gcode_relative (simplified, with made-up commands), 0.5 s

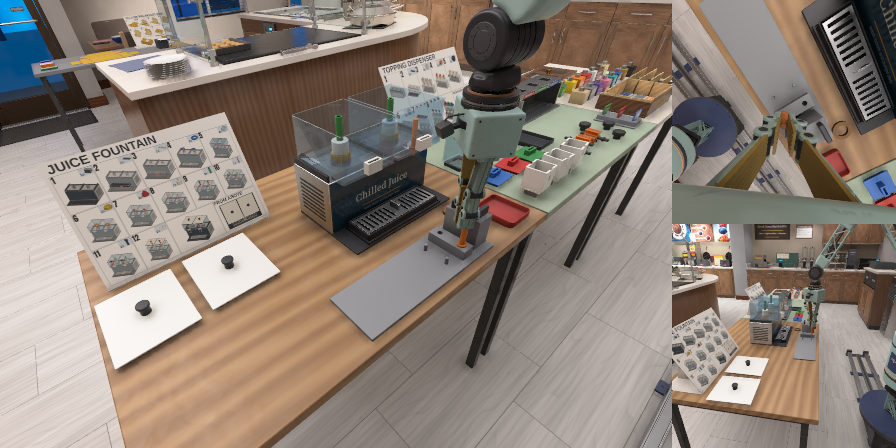R 559 -362 115, 0 0 -100, 44 -90 0, 12. Base. Camera 518 269 558, 39 -69 -61, -89 -45 -6

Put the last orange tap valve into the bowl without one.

G91 G1 X0.5 Y-0.2 Z24.3 A0.0 B0.0 C0.0 S0.0
